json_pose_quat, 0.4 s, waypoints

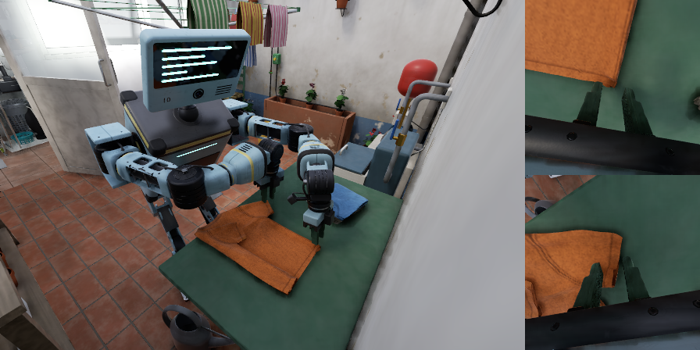R 418 150 828, 0 0 -100, 10 100 0, 28. L 672 127 828, 14 2 -99, -15 99 0, 28. Base. Camera 917 -379 1409, -59 59 -55, 69 72 3
{"right": {"position": [0.418, 0.150, 0.828], "rotation": [0.002, 0.049, 0.999, 0.000], "gripper": 0.028}, "left": {"position": [0.672, 0.127, 0.828], "rotation": [0.073, -0.073, 0.995, 0.004], "gripper": 0.028}, "base": [0.000, 0.000, 0.000]}

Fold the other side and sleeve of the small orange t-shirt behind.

{"right": {"position": [0.415, 0.149, 0.794], "rotation": [-0.001, 0.045, 0.999, 0.003]}, "left": {"position": [0.672, 0.122, 0.798]}}
